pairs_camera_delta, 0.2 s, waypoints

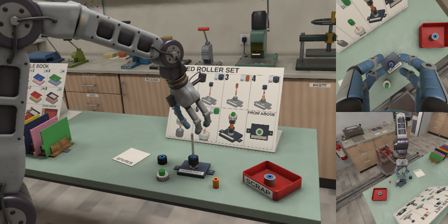R 87 37 986, 37 78 50, 53 26 -80, 35, tips 19 -26 146, 18 25 146, -18 25 147, -18 -25 146. Camera 552, -8 -93 -35

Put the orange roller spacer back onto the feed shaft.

position x=+19 y=+5 z=-32 rotation rx=+0.3 ry=+3.7 rz=+1.4 grip=+1 thumb thumb_x=+0 thumb_y=+0 thumb_z=+0 index index_x=+0 index_y=+1 index_z=+0 middle middle_x=+0 middle_y=+1 middle_z=+0 ring ring_x=+0 ring_y=-1 ring_z=+0
